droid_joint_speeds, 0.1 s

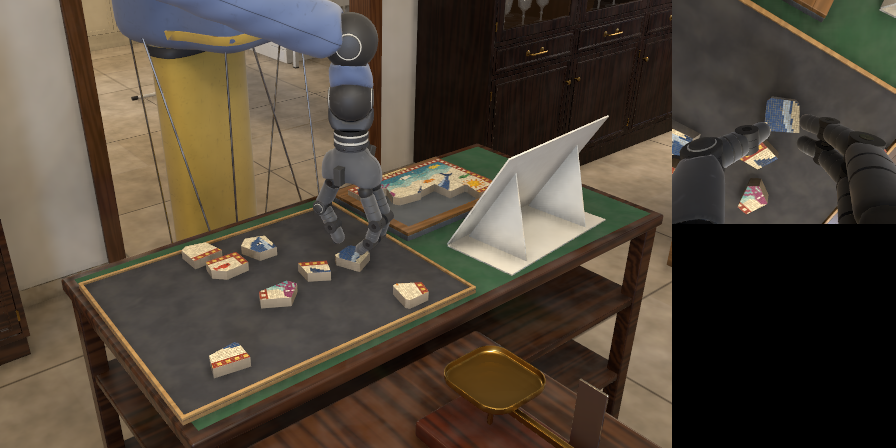R joints 91 60 -110 89 -71 1 116, 758 -547 68, 0 0 -100, 100 6 0, 35, tips 0 -29 176, 15 29 177, -15 28 177. Torso joints 771. Camera 1422 -1536 710, -51 73 -46, 82 57 -2

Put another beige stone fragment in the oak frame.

[-0.08, -0.04, 0.01, -0.02, 0.05, -0.03, 0.07, 0.74, 0.000, 0.000, 0.000, 0.000, 0.000, 0.000, 0.000, 0.000, 0.000, 0.000]
